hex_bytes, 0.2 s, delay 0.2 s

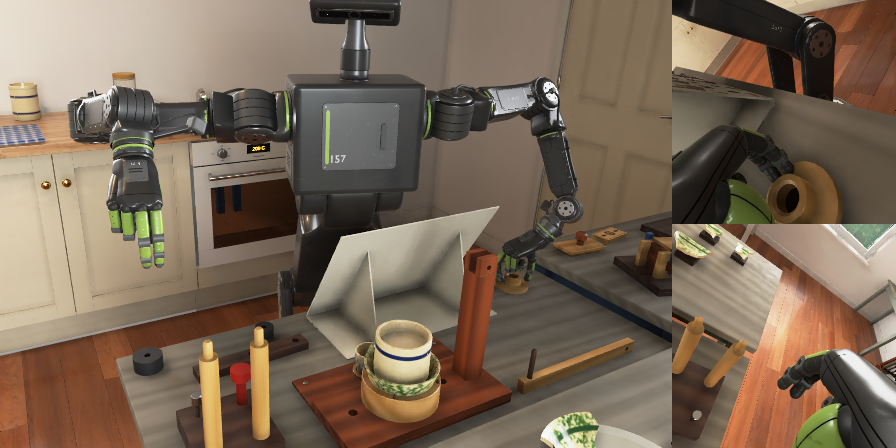R -277 384 837, -1 100 1, 31 1 -95, 72, tips 15 3 125, 24 90 126, 6 90 125, -10 40 66, -21 39 60. L 486 689 1380, 0 100 0, 100 0 -2, 52, tips 15 -11 125, 24 -78 126, 6 -79 126, -10 -40 66, -22 -39 59. Base. Camera 1483, 1 37 93, 100 -3 0

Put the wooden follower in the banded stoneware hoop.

8008008008008008003EE8008008008008008008008008008008008008008008008008008008008008009E08017DD80080084080180082F800800800800800800800800800800
